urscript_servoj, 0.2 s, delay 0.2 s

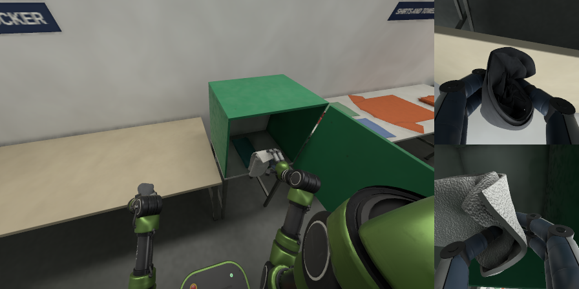R joints 38 -8 136 24 -90 -28, 516 -397 1078, 100 -3 -9, 9 0 100, 8, tips 0 -11 143, 12 15 146, -12 14 146. L joints -10 -9 125 -44 -90 -72, 511 235 922, 61 -1 -79, -5 100 -6, 14, tips 0 16 145, 12 -15 147, -12 -16 147. Torso joints 622. Base. Head -14 45. Camera 111 -20 1631, 69 -17 -71, -24 -97 0
servoj([0.6587, -0.1414, 2.3784, 0.4267, -1.5623, -0.4818]) # right
rq_move(238) # right
set_thumb([0.000, -0.011, 0.143]) # right
set_index([0.012, 0.015, 0.146]) # right
set_middle([-0.012, 0.014, 0.146]) # right
servoj([-0.1772, -0.1640, 2.1856, -0.7707, -1.5636, -1.2565]) # left
rq_move(226) # left
set_thumb([0.000, 0.016, 0.145]) # left
set_index([0.012, -0.015, 0.147]) # left
set_middle([-0.012, -0.016, 0.147]) # left
set_torso([0.622])
set_base([0.000, 0.000, 0.0000])
set_head([-0.2448, 0.7851])

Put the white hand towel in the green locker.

servoj([0.6586, -0.1418, 2.3785, 0.4270, -1.5614, -0.4813]) # right
rq_move(255) # right
set_thumb([0.000, -0.001, 0.139]) # right
set_index([0.012, 0.005, 0.142]) # right
set_middle([-0.012, 0.004, 0.142]) # right
rq_move(255) # left
set_thumb([0.000, 0.012, 0.144]) # left
set_index([0.012, -0.013, 0.146]) # left
set_middle([-0.012, -0.013, 0.146]) # left
set_base([0.003, -0.010, -0.0009])
